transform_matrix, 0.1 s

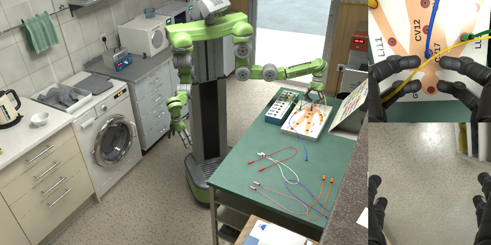R 398 -342 912, -2 3 -100, 87 48 0, 126, tips 18 -74 147, 18 74 147, -18 74 147, -18 -74 147. L 330 587 891, 16 -16 -97, -81 -58 -4, 21, tips 18 19 131, 18 -19 131, -18 -18 131, -18 18 131. Base. Camera 1905 -634 2111, -80 17 -57, 27 96 -9
right matrix: -0.484 0.875 -0.019 0.398 0.874 0.484 0.032 -0.342 0.037 -0.001 -0.999 0.912; gripper: 0.126; thumb: 0.018 -0.074 0.147; index: 0.018 0.074 0.147; middle: -0.018 0.074 0.147; ring: -0.018 -0.074 0.147
left matrix: 0.564 -0.810 0.160 0.330 -0.796 -0.585 -0.157 0.587 0.220 -0.039 -0.975 0.891; gripper: 0.021; thumb: 0.018 0.019 0.131; index: 0.018 -0.019 0.131; middle: -0.018 -0.018 0.131; ring: -0.018 0.018 0.131
base: 0.000 0.000 0.000

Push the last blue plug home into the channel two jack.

right matrix: -0.484 0.875 -0.019 0.398 0.874 0.484 0.033 -0.342 0.038 -0.001 -0.999 0.912
left matrix: 0.434 -0.885 0.171 0.320 -0.871 -0.461 -0.173 0.593 0.232 -0.074 -0.970 0.902; gripper: 0.022; middle: -0.018 -0.019 0.131; ring: -0.018 0.019 0.131
